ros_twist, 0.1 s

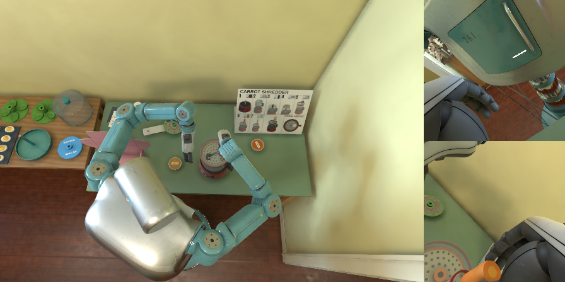R 439 -64 381, 0 0 -100, 82 57 0, 25, tips 15 25 124, 21 65 125, 4 65 125. L 338 59 350, 0 0 -100, 80 60 0, 66, tips 15 -6 125, 21 -87 126, 4 -87 125. Base. Camera 27 -257 1468, 34 21 -92, 52 -85 0

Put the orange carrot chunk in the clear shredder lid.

right_twist: {linear: {x: -0.001, y: 0.001, z: -0.062}, angular: {x: 0.07, y: 0.05, z: 0.00}}
right_gripper: {position: 0.010}
right_thumb: {thumb_x: 0.000, thumb_y: 0.000, thumb_z: 0.000}
right_index: {index_x: 0.000, index_y: 0.000, index_z: 0.000}
right_middle: {middle_x: 0.000, middle_y: 0.000, middle_z: 0.000}
left_twist: {linear: {x: 0.000, y: 0.000, z: 0.000}, angular: {x: 0.00, y: 0.00, z: 0.00}}
left_gripper: {position: 0.067}
left_thumb: {thumb_x: 0.000, thumb_y: 0.000, thumb_z: 0.000}
left_index: {index_x: 0.000, index_y: 0.000, index_z: 0.000}
left_middle: {middle_x: 0.000, middle_y: 0.000, middle_z: 0.000}
cmd_vel: {linear: {x: 0.000, y: 0.000}, angular: {z: 0.00}}
